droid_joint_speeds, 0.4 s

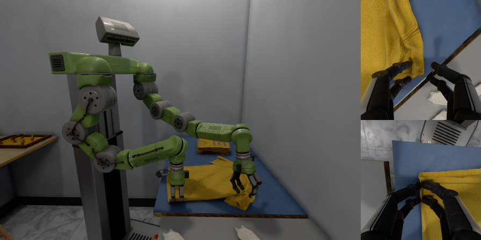R joints -13 -36 65 80 126 140 28, 387 -127 22, 0 0 -100, -36 93 0, 0, tips 18 -4 146, 18 10 146, -18 9 147, -18 -6 147. L joints -22 51 12 33 148 103 -40, 680 -48 68, 15 -6 -99, 86 -49 17, 40, tips 18 28 146, 18 -28 147, -18 -28 147, -18 28 147. Torso joints 670. Base. Camera 622 -801 563, -30 92 -24, 95 30 -1

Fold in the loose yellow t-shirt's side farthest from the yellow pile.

[-0.16, 0.12, -0.04, -0.07, 0.01, -0.01, 0.04, 1.00, 0.000, 0.000, 0.000, 0.000, 0.000, 0.000, 0.000, 0.000, 0.000, 0.000, 0.000, 0.000, 0.15, -0.25, 0.20, 0.18, -0.08, 0.18, -0.09, 0.68, 0.000, 0.000, 0.000, 0.000, 0.000, 0.000, 0.000, 0.000, 0.000, 0.000, 0.000, 0.000, 0.000, 0.000, 0.000, -0.140]
